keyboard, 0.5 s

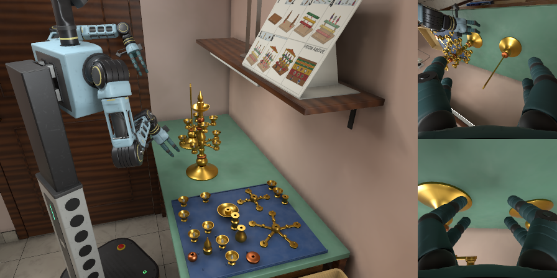R -187 690 1256, 48 84 25, -45 -1 89, 57, tips 18 -36 131, 19 37 131, -19 35 131, -19 -36 131. L -354 362 1527, 41 81 -43, -7 50 86, 112, tips 19 66 131, 19 -66 131, -19 -66 131, -19 66 131. Base. Camera 782, 0 45 89, 100 1 0

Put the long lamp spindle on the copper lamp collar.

R> d24 f16 s115 k2 e19 j7 x1
